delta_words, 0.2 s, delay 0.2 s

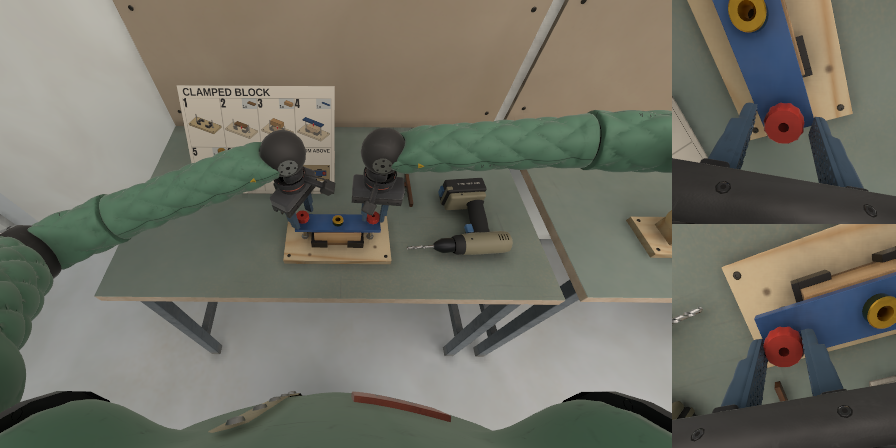R 92 621 462, 0 100 0, -100 0 9, 32. L -84 621 464, 9 100 3, -52 7 -85, 48. Base. Head 0 54. Camera 1513, 0 82 58, 100 0 0

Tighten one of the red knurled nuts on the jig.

R down 1 close 8 L right 1 away 1 tipnear 3 ccw 24 tipleft 5 close 7 B500500500 E500500
